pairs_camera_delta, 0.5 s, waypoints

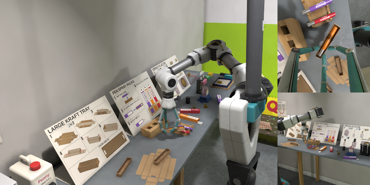R 162 208 1407, 4 92 39, 14 38 -92, 29, tips 0 -23 199, 17 10 199, -17 10 199. Base. Camera 1621, -5 -92 -39

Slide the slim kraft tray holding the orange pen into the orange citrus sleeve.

position x=+138 y=-23 z=+35 rotation rx=-2.8 ry=-47.7 rz=-20.4 grip=-15 thumb thumb_x=+0 thumb_y=+4 thumb_z=-1 index index_x=-2 index_y=-4 index_z=-1 middle middle_x=+2 middle_y=-4 middle_z=-1 | base forward=+0 left=+0 turn_left=+0.0
